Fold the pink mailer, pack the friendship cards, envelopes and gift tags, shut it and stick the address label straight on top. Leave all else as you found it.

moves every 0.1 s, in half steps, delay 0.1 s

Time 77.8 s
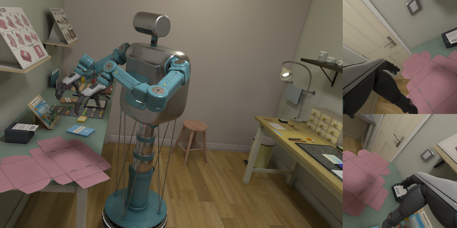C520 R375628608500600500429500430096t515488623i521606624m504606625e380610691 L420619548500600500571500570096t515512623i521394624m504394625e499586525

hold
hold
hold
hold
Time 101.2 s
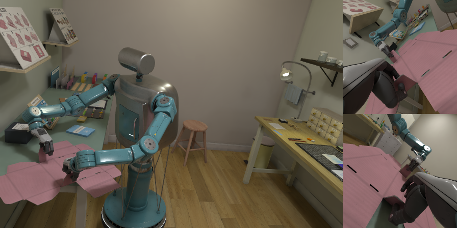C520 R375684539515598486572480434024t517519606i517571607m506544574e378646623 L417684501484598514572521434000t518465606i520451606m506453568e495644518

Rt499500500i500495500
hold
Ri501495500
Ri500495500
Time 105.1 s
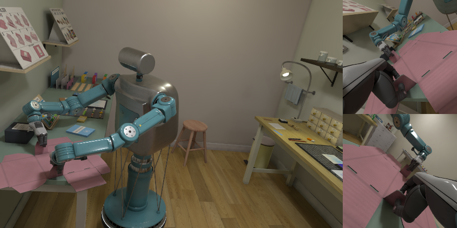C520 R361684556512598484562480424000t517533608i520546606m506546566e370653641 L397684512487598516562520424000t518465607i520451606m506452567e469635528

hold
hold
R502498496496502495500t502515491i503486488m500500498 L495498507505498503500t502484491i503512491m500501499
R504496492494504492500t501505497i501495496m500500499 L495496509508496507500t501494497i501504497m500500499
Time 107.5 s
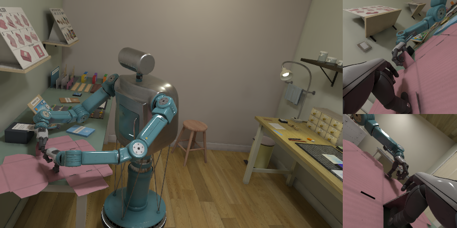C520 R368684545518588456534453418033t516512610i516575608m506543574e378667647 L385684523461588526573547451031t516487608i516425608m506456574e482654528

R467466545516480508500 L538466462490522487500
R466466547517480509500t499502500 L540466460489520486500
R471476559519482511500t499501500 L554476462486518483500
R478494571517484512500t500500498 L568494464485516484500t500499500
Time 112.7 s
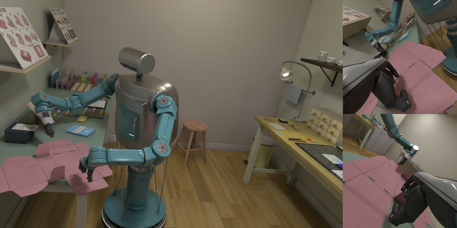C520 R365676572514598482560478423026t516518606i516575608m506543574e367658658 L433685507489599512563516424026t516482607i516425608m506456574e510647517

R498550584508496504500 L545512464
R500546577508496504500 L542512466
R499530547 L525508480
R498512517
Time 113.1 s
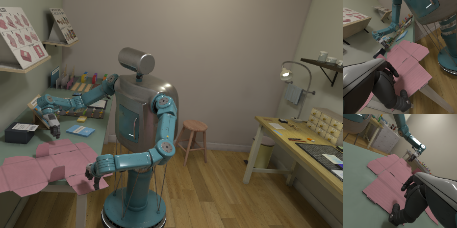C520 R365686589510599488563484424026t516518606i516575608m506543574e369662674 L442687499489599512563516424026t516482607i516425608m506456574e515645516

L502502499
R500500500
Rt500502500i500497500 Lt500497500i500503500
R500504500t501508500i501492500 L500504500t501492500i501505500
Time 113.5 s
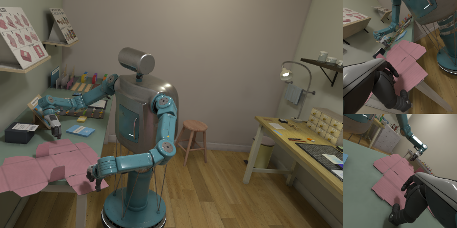C520 R365688592510599488564485424026t516518606i516575608m506543574e369662676 L444688498490599512563516424026t516482607i516425608m506456574e515645516

R498510501t500506500i500498499 L499508498t501490500i501505500
R497512502t500507498i501493497m500500498 L499512498i501505500
R497512502t500499500i500496500m500501500 L502512499i500505500
R497514502t501502500 L503516498t500504499i500502499
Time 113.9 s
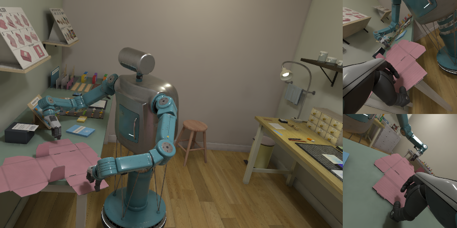C520 R365689592510599488564485424017t516525606i517570606m506543574e369663676 L444689498490599512563516424014t517473607i517431608m506456574e515646517

R495520504t501500501i500498502m500500501 L503520495t500497497i501508496m500500498
R494524505t500503501 L503522495t500500499i500502500m500500501
R495522504t500501500i500498500 L503520498i500500501m500500501
R505512496t501509497i502490496m500500498 L497514505t501494498i501506498m500500499
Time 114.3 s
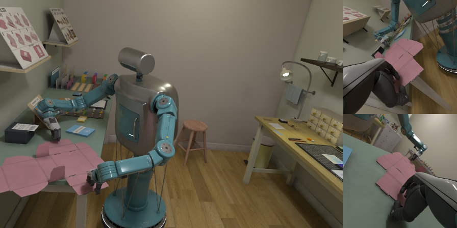C520 R364693593510599489564485424013t517527606i517566608m506544574e370664677 L444693497490599512563516424009t517471605i518437606m506456573e514647517

R513504487t500501500i500499500m500500501 L489504512t500500501i500499501m500500501
R511498488t500504499i500497499m500500499 L490496510m500500501
R507492492t500499501i499505502m500500501 L494490505i499496502m500500501
R505484493t500501500 L494482505
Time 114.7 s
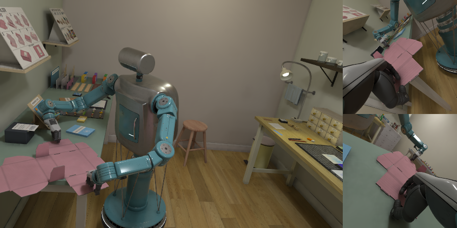C520 R365694592510599489564485424010t517528606i518562607m506543574e371664676 L443694498490599512563515424010t518472607i518436607m506457574e514648518

R507474492 L492472506501500502500
R510464490491500492500t500502499 L490464510509500508500t500498498
R514458486483500485500 L487460516517500515500t500497498
R518460481479500483500t499504497 L483462521521500517500t500496497
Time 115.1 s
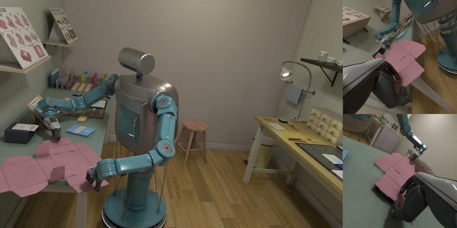C520 R365690591511598487563483424013t518526608i518565608m506543574e370663676 L443689499488598514564518425013t518474608i517435608m506457574e514646517

R524468476482500484500t499505497 L479468525520500515500t500495497
R529476469484500487500t499506497 L471478531516500513500
R528484468488502489500 L471486531510498510500t500495498
R512490486494500492500t500504499 L487490513507500505500t500496501
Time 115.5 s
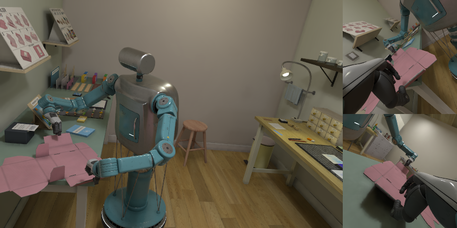C520 R369681587521594474560467427011t517528604i518565608m506543574e371665675 L439681503478594525562534429011t517472604i517435608m506457574e514647517

R495490507499496498500 L507490492503504500500
R490492510500496500500t500501501 L510490490t500499503
Rt500498503 Lt500502502
Rt500497503 L502498499t500503501
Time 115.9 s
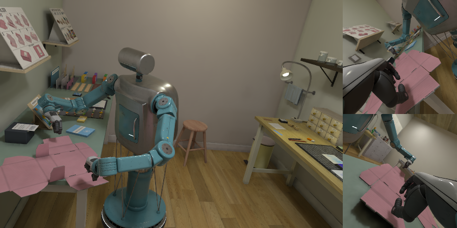C520 R369679586523593472560464429007t517532604i518565608m506543574e371665675 L439679504476593528560536429007t517468605i517435608m506457574e514647517

hold
R498504504501500502500 L502506496499500498500
R484528518510500510500 L516530482490500490500
R471556531522500518500 L528558468481500482500e505490496
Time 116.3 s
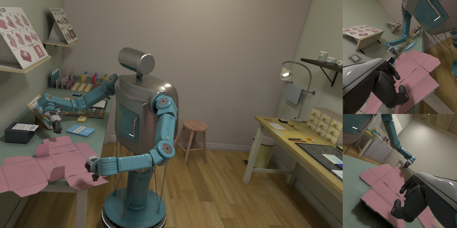C520 R369679587523593472560464429010t517529607i518565608m506543574e371665675 L439679503477593527560536429010t517471606i517435608m506457574e514647517

R474572528522500518500 L528570470478500482500e504496499
R486568514516500513500 L514568486484500487500
R508544491 L492544512492500493500
R524514473 L476514527
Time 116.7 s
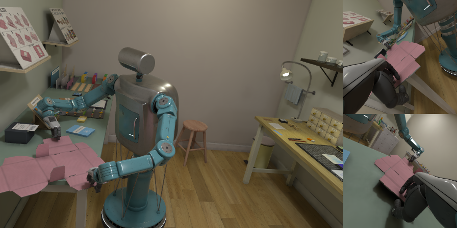C520 R364692592513598485563481425010t517529607i518565608m506543574e371664677 L444692498487598515563520425010t517471606i517435608m506457574e514647517

R523490474496500498500 L477490526502500503500
R524478476492498493500 L477478526509500508500
R519466479491500492500t500503498 L481466521510500510500
R520458477491500492500t500503497 L481456521509500508500t499498499
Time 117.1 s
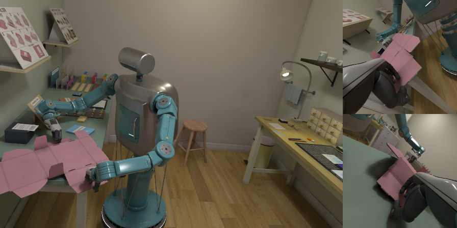C520 R367692588513598484563479425013t518527608i518565608m506543574e371665674 L441692502486598516563521426012t518472607i517435608m506457574e514648518

R524460473499500498500 L474460528501500502500t499498499
R526468469505500506500t499504496 L471470531493500495500
R518482478506500508500t499505497 L480484523493500495500t500497499
R510492490t499505496 L490492510498500497500
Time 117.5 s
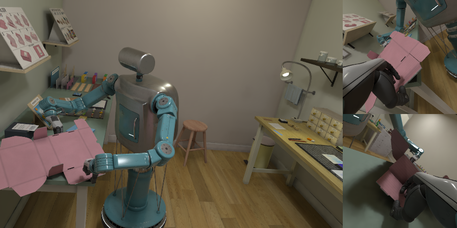C520 R372684583514597483563478426013t518527608i518565607m506543574e371664670 L436684507485597517563522426011t517472607i517435608m506457574e514647518

R503498498t500504497
Rt500505497i500497499m500500499
Rt500505498m500500497
Lt501497499
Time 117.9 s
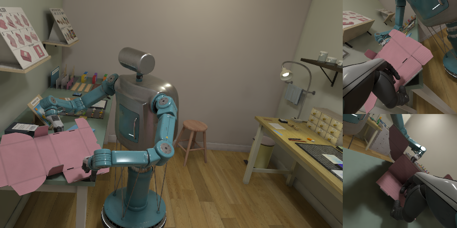C520 R373684582513598484563480425013t517527607i518565607m506543574e370664669 L435684508487598515564520425011t517472606i517435608m506457574e513647517

R497510505499500498500m500500497
R492522512m500500497
R487530516498500497500
R487530516498500497500m500500498
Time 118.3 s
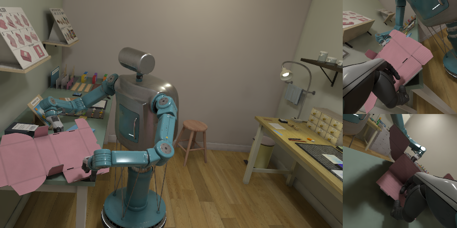C520 R372686583514598484563479425011t517527607i518563606m506544570e371664670 L435684508487598515563520425010t518471606i517435608m506457574e513647517

R485526520
R480520523500500500500m500501498
R477514526t500503498i500500501m500501498
R477508526t500502499i500501501
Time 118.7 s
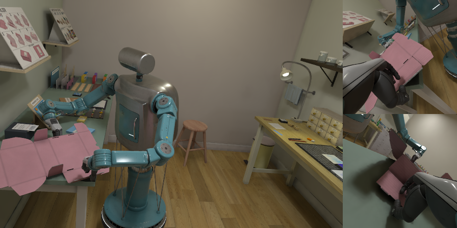C520 R368691587515597482563476426010t517529607i518563606m506544568e372666674 L435684508487598515563520425010t518471606i517435608m506457574e513647517

R477506526500500500500t500501499m500499500 Lt500498500
R476502527i499502501m500499502
R474498528t500500499m500499503 L500500500
R472494530502500503500m500500503
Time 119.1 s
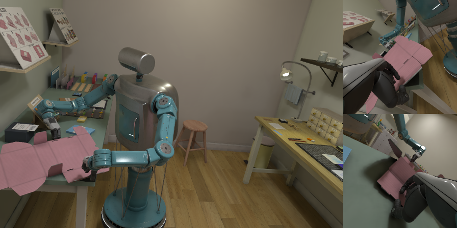C520 R364693593516597482563476426009t517529606i518564607m506544567e371665678 L435684508487598516563521425009t518470606i517435608m506457574e513647517

R474492531505500503500
R472488530505500503500t500500501m500500505 Lt499500500
R481490521
R492496509501500502500
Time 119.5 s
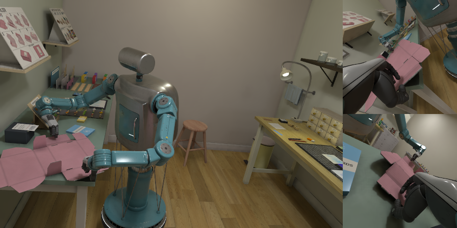C520 R358691599514598484563479425010t517529606i518565607m506543571e370662682 L435684508486598516563521425008t518469606i517435608m506457574e513647517

Lt500501500
hold
R500500500 L498498501
R500494513501500502500 L492484509500498500500
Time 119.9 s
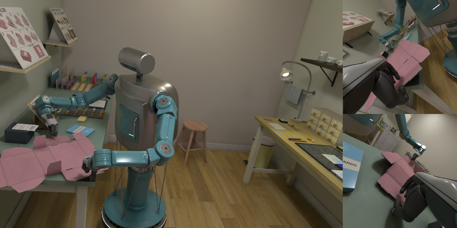C520 R357690601513598485563480425010t517529607i517565607m506543574e369661682 L435684508486598516563521425010t517471606i517435608m506457574e513647517

R501488527 L479468519500494500500
R502488524501500502500 L462470538500494500500e492494496
L441484557t500501500
L430500566
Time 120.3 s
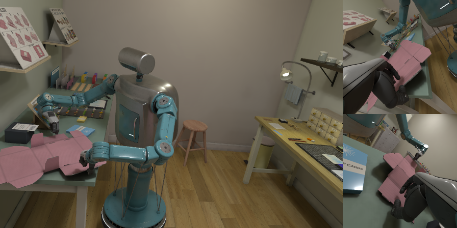C520 R357688605512598485563481425010t517529607i517565607m506543574e369660686 L429679514486598515566520427010t517471606i517435608m506457574e513646517

R500500500 L427508569
L428512570
L428512570
L428514567t501499500
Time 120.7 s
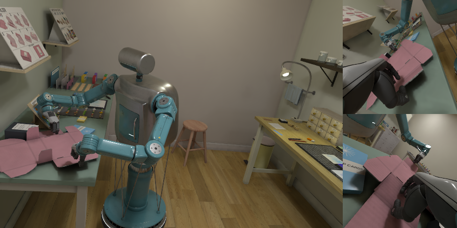C520 R357688605512598485563481425010t517529607i517565607m506543574e369660686 L414680529486598515566520427011t517472607i517435608m506457574e503649519

L428514567
L428518570e443508522
L430518566e445504524
L444526552t499498499
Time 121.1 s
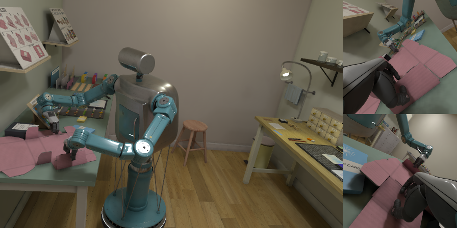C520 R357688605512598486563481425010t517529607i517565607m506543574e369660686 L400683543487598515566520427012t518472607i517435608m506456574e490652524

L465534536
L481540521t499498499
L489540512
L495534507
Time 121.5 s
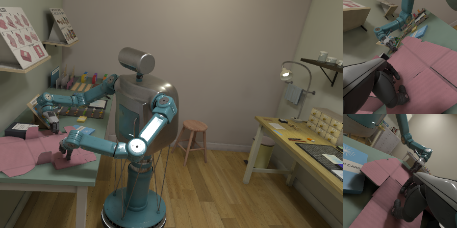C520 R357688605512598486563481425010t517529607i517565607m506543574e369660686 L393690550486598515566521427010t517471606i517435608m506456574e483654528

L498528504
L500520500
Lt500499501
hold
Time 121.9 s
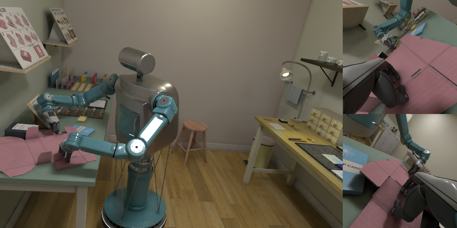C520 R357688605512598485564481425010t517529607i517565607m506543574e369660686 L392693551486598515566520427010t517470605i517435608m506456574e482655530

Lt500500501
hold
R497488500 L503502500503502500500
R496474498 L507486499503504500500t500501502
R498460497 L512470493
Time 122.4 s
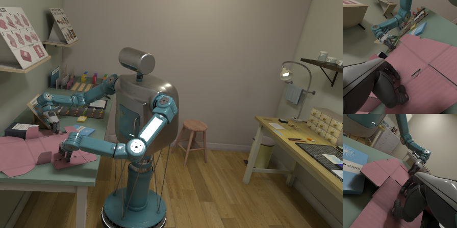C520 R357688605512598485563481425010t517529607i517565607m506543574e369660686 L392693551487598514566519427009t517470606i517435608m506456574e482655530

R503454498502502499500 L517462486501502502500t501501501
R503462498 L519462479
R503478498500500500500 L521466475
R500490497 L526474469t501501500
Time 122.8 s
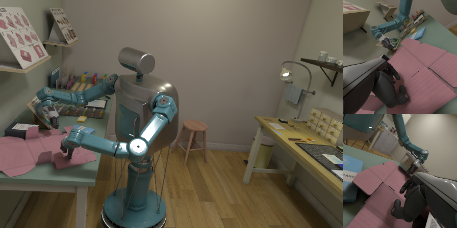C520 R357679604512598486563481424010t517529607i517565607m506543574e367657685 L395686548486598515564520426010t517471607i517435608m506456574e485653527

L529482466
R508500494500502500500 L528488468
R517500486500504500500 L523496474t500501500
R528498478500504500500 L516500482t499500500
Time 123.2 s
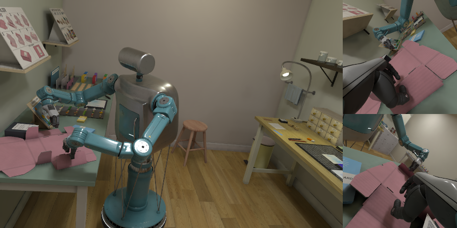C520 R358678603512598486563481424010t517529607i517565607m506543574e367657685 L401682542486598515564521426010t518471607i517435608m506456574e490651524

R534496473500506500500 L512502486
R538496467500508500500e503504490 L510504487
R538496467500508500500e501506489 L508504488
R527496479 L505502493
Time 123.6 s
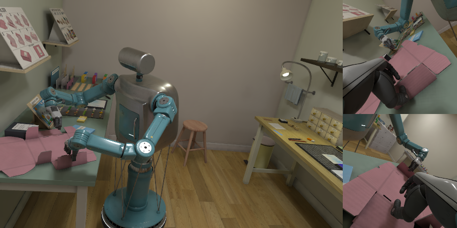C520 R364677598511598485559482422010t517529607i517565607m506543574e367659683 L404682538486598515564521426011t517472607i517435608m506456574e492651523

R511498491 L503502498
R502500499
L500500500
hold
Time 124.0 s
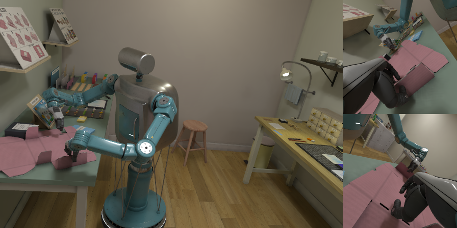C520 R368677595511598485558482420010t517529607i517565607m506543574e367659682 L405682537486598515564521426011t517472607i517435608m506456574e493651523

hold
L502502499t500495499i500505500
L505504496499502498500
L506506495i500505500
L506506495498502497500t500502500i501505500
